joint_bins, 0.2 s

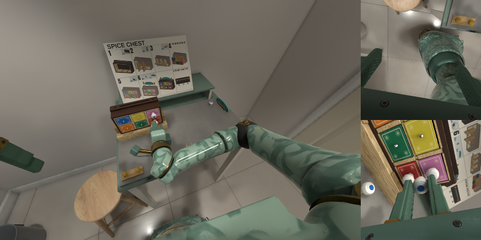R joints 62 17 -98 113 12 -116 -132, 498 -1 938, 98 7 -20, 21 -10 97, 22. L joints 147 69 -109 136 161 -119 106, 307 275 1125, 0 0 -100, 0 -100 0, 110. Torso joints 312. Base. Head -16 48. Camera 152 -21 1346, 64 -18 -74, -27 -96 0

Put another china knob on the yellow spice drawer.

137 113 110 111 123 116 101 0 128 128 128 128 128 128 128 255 128 128 128 128 128 128
